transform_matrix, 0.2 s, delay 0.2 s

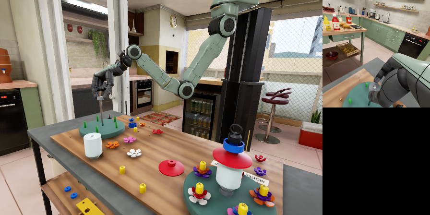R 744 27 194, 22 34 -91, 85 -53 0, 13, tips 19 33 149, 20 78 150, 8 52 80, -14 50 72. Base. Camera 725 826 345, -33 -91 -26, -94 33 3
matrix: 0.483 0.849 0.215 0.744 0.777 -0.529 0.342 0.027 0.404 0.002 -0.915 0.194; gripper: 0.013; thumb: 0.019 0.033 0.149; index: 0.020 0.078 0.150; middle: 0.008 0.052 0.080; ring: -0.014 0.050 0.072
base: 0.000 0.000 0.000

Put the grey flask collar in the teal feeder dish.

matrix: 0.483 0.848 0.216 0.744 0.777 -0.529 0.342 0.028 0.405 0.003 -0.915 0.185; gripper: 0.000; thumb: 0.019 0.037 0.147; index: 0.021 0.075 0.149; middle: 0.008 0.053 0.080; ring: -0.014 0.049 0.072
